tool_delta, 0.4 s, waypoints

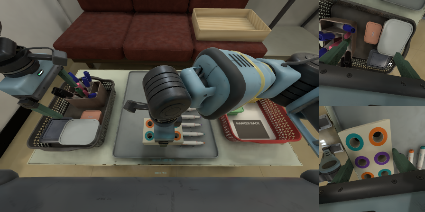R 12 357 111, 1 100 0, -1 0 100, 86. L -302 283 191, 0 100 0, 1 0 -100, 110. Base. Head 0 60. Camera 467, 0 87 50, 100 0 0

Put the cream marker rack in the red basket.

R337519488501499500488 L500500500 B500500500 E500500
